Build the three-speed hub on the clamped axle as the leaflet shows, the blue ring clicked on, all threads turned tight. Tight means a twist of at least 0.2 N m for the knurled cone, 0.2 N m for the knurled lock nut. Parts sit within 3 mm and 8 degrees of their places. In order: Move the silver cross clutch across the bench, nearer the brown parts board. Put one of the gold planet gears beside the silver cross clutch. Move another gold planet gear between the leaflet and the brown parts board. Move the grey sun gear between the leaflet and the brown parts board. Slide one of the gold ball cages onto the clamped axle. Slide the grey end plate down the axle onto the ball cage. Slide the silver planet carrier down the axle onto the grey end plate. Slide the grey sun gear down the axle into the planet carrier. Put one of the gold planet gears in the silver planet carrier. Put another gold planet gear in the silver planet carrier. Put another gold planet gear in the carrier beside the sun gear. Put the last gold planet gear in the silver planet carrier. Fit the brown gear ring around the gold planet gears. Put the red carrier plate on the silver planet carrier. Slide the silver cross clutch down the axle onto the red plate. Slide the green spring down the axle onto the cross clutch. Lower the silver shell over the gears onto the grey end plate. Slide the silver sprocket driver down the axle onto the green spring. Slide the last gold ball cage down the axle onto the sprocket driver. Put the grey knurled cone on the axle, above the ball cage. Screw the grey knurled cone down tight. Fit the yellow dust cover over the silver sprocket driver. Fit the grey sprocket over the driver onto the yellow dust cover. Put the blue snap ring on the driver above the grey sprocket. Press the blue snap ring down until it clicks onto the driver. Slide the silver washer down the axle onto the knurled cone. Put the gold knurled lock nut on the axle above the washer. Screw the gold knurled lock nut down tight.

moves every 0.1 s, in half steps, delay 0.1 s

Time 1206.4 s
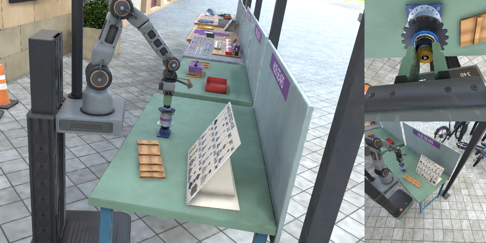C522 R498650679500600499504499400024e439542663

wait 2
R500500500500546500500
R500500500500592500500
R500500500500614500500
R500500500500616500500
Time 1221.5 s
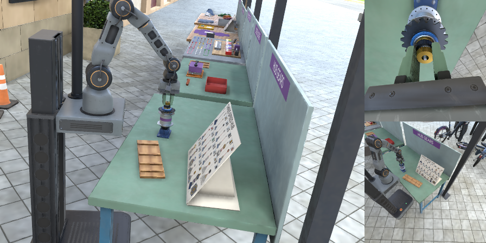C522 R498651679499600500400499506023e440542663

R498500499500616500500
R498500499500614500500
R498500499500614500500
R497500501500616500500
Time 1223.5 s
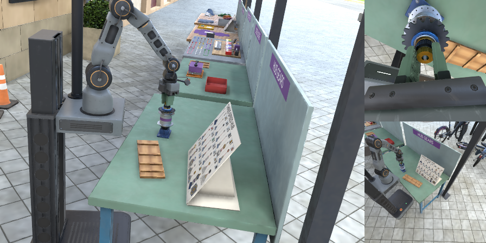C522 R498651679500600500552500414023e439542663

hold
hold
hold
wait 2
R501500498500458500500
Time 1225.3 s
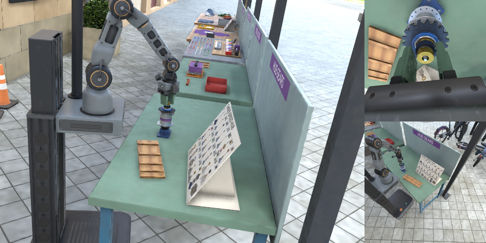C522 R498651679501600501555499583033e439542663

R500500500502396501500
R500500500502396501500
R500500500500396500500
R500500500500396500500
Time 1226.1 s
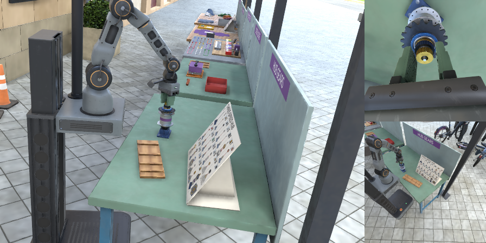C522 R498651679500600500421499561031e439542663

hold
hold
hold
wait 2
R497500501500542500500
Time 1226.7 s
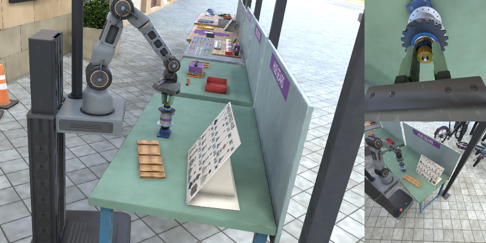C522 R498651679500600500411500545023e439542663

R497500501500584500500
R499500502500604500500
R499500502500606500500
R499500502500606500500
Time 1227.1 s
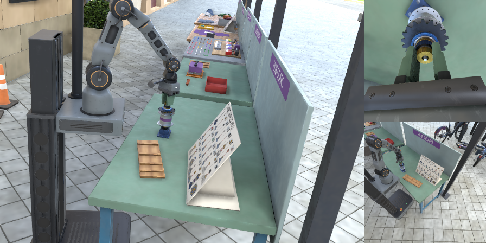C522 R498651679500600500447499585023e439542663

R499500502500606500500
R499500502500606500500
R499500502500606500500
R500500500500606500500
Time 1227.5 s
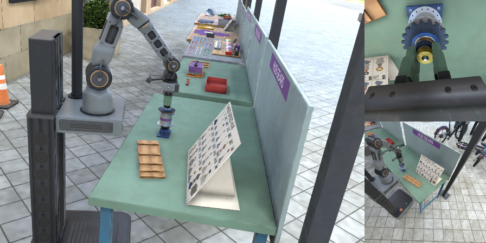C522 R498651679500600501519499598023e439542663

R500500500500606500500
R500500500498606499500
R500500500498604499500
R500500500500604500500
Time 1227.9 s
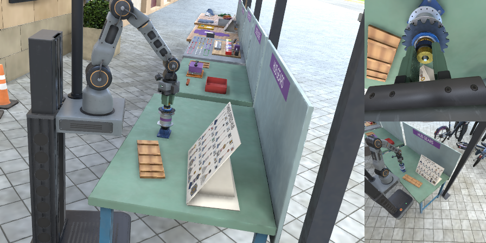C522 R498651679501600500581499558023e439542663

R500500500500604500500
R500500500500604500500
R500500500500596500500
R500500500500564500500
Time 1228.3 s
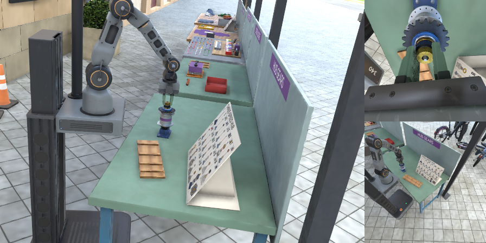C522 R498651679501600500599499489023e439542663

hold
hold
hold
R498500499500502500511
hold
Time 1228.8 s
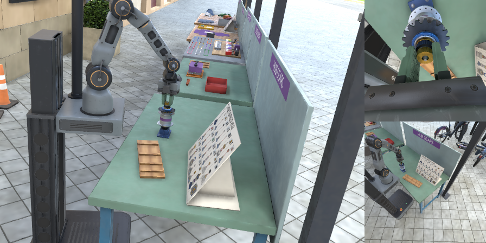C522 R498651679501600500596499471024e439542663

hold
hold
hold
hold
R500490500
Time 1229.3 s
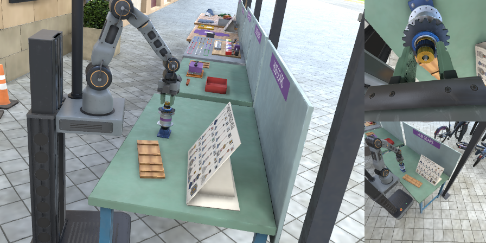C522 R498651679501600500595499470035e439542663

R500472500
R500448500
R500428500
R500418500
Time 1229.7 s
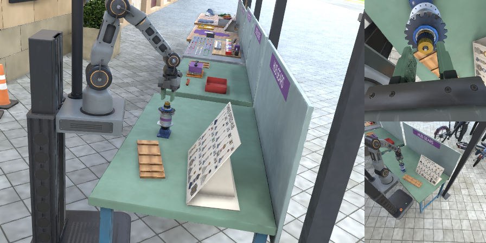C522 R498641679501600500595499470035e432540661

R500418500
R500430500
R500448500
R500468500
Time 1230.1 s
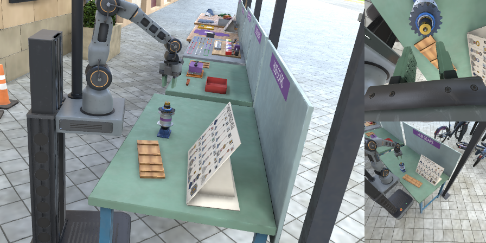C522 R498627679501600500596499470035e424539659

R500486500
hold
hold
hold
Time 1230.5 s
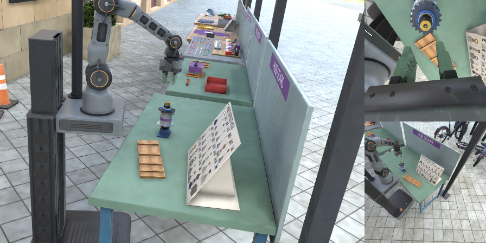C522 R498625679501600500596499470035e424539659

hold
hold
hold
hold
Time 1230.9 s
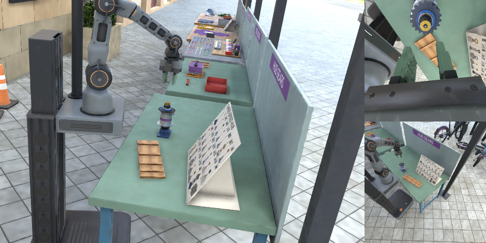C522 R498625679501600500596499470035e424539659

hold
hold
hold
hold
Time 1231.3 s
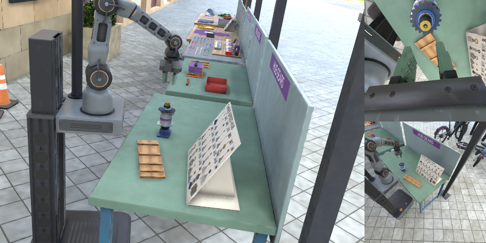C522 R498625679501600500596499470035e424539659

done
